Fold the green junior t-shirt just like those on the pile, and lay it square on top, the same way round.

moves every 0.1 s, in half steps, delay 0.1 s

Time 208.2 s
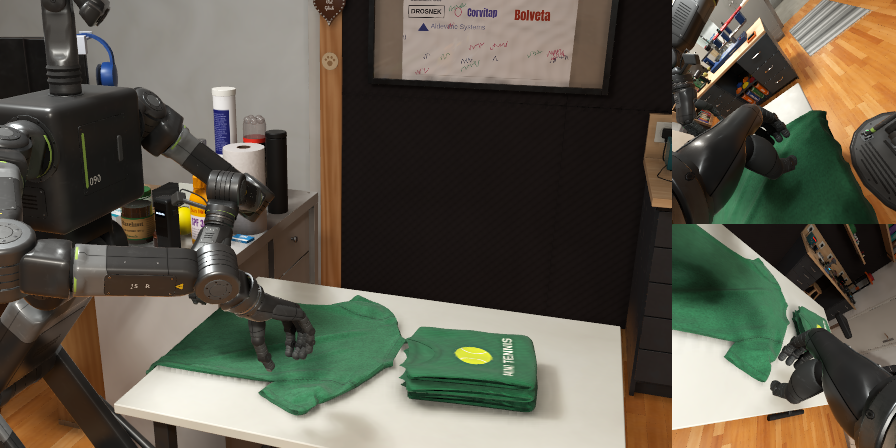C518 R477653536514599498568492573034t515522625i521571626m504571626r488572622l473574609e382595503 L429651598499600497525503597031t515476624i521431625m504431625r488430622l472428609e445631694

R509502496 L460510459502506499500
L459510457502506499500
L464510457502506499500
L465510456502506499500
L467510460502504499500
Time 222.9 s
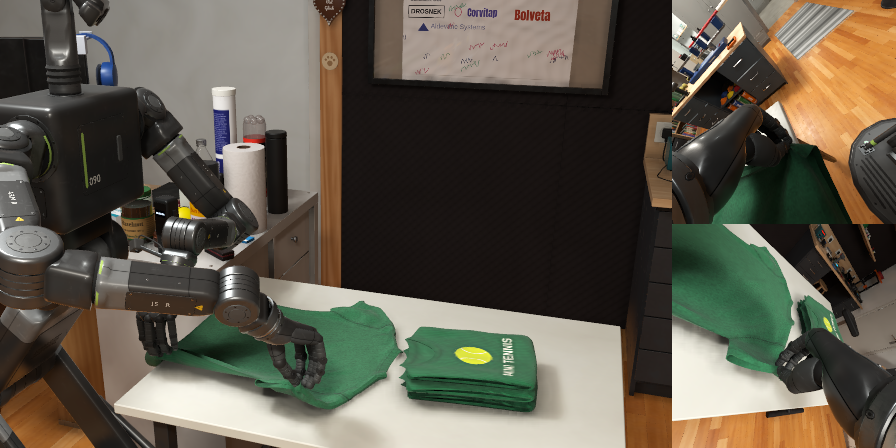C518 R482660534513599494565496576000t516547621i522557625m504555624r488551622l472553609e387598506 L412669579500600499533501594000t513450621i520444626m503444626r487451621l472449609e437639675

R506466528492492501500 L501488513495500502500
R509464531492492501500 L501488513493500503500
R511464535492492501500 L502488514490500502500
R511466541490492502500 L502488514490498502500
R513466545490490502500 L504488518491498504500
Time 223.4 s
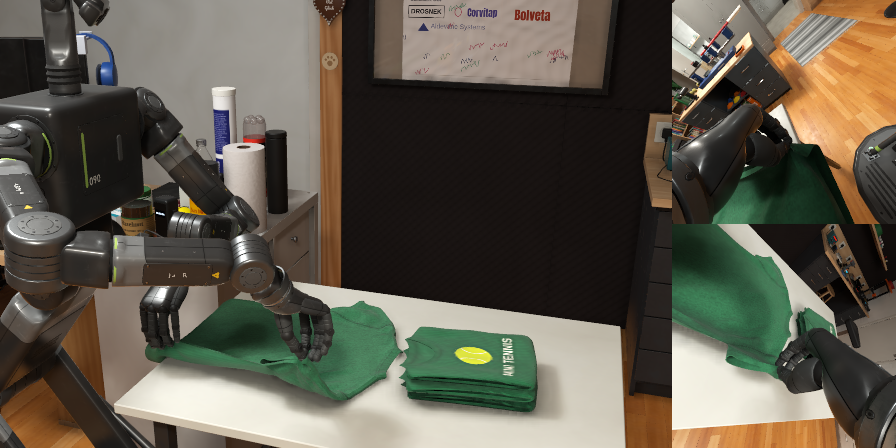C518 R485651542512598487559504581000t516547621i522557625m504555624r488551622l472553609e393591508 L413666581498600492532509594000t513450621i520444626m503444626r487451621l472449609e437639682

R515468550490490502500 L504488518491500504500
R517472554490490502500 L504490520490500502500
R519476557488488503500 L505490522490500502500
R518480560488488503500e544476531 L506492524489500505500
R518486562487488501500 L506494524489500505500
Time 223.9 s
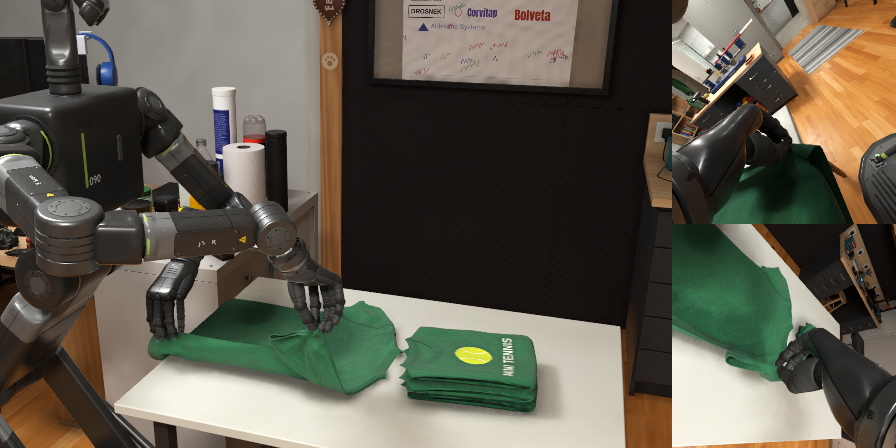C518 R489645555512597478550513586000t516547621i522557625m504555624r488551622l472553609e403587514 L414663586495598483532518593000t513450621i520444626m503444626r487451621l472449609e436639691

R519492564487488501500 L504496524489500505500
R519498564487488501500 L506496524488500503500
R520502561487488501500 L506498524488500503500
R518508560490488502500 L506502524489500505500
R519514557490488502500 L505504522489500505500
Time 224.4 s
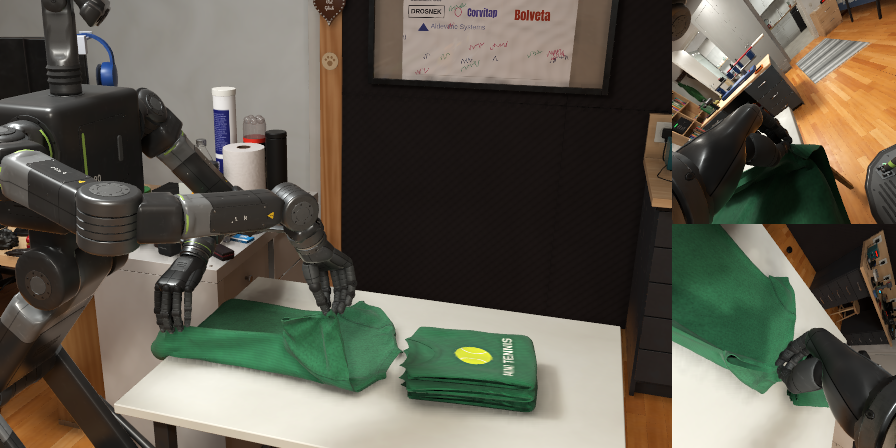C518 R494644569513595470541522588000t516547621i522557625m504555624r488551622l472553609e412585523 L416663591491596474531527591000t513450621i520444626m503444626r487451621l472449609e435638699

R517520554487488501500 L504504520488500503500
R515522550487488501500 L503504521488500503500
R512526547489490500500 L504506520491500504500
R512528543492490501500e524508549 L505508517493500503500
R511530535492490501500e523506547 L504510514492500501500
